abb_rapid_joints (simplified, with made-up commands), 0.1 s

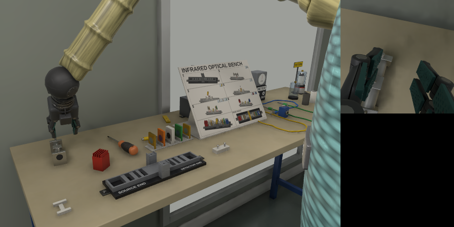R joints 120 19 22 94 72 43 119, 912 -293 101, 51 -37 -78, -59 -81 0, 54. Torso joints 777. Camera 213 299 433, 43 -85 -32, -89 -45 0
MoveAbsJ [119.5,18.6,21.7,93.6,71.5,43.1,119.2], v10, fine, tool0;
g_MoveTo 54.3;
Set_torso [777.0];

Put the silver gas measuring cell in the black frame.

MoveAbsJ [120.1,18.3,21.4,94.1,71.9,43.1,119.4], v30, fine, tool0;
